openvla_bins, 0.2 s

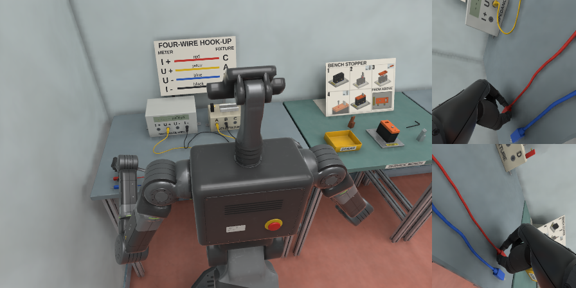R 369 82 1251, 49 62 61, -11 -65 75, 1, tips 15 35 124, 16 57 126, 7 44 69, -10 40 61, -21 40 55. L -433 147 1197, -51 69 52, 10 64 -76, 2, tips 15 -33 124, 16 -57 126, 6 -44 69, -9 -40 61, -21 -40 55. Base. Camera 892, -2 -76 -65

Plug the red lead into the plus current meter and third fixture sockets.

126 122 124 128 128 128 0 128 129 128 128 128 128 128 128 127 128 128 127 128 128 128 130 123 125 128 128 128 0 128 128 128 128 128 128 128 128 127 127 127 127 128 128 127 128 128 128
